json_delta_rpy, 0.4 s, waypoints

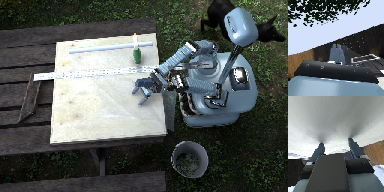R 619 208 819, 59 26 -76, -41 91 0, 80. L 582 349 1334, 87 12 48, 36 -83 -44, 2. Camera 550 877 2429, 1 -39 -92, -100 8 -5

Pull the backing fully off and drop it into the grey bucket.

{"right": {"position": {"x": 0.1, "y": 0.2, "z": -3.6}, "rotation": {"roll": -0.2, "pitch": 0.4, "yaw": 0.0}}, "left": {"position": {"x": -1.7, "y": 0.1, "z": 1.5}, "rotation": {"roll": 0.1, "pitch": -0.2, "yaw": 0.3}, "grip": 0.04}}
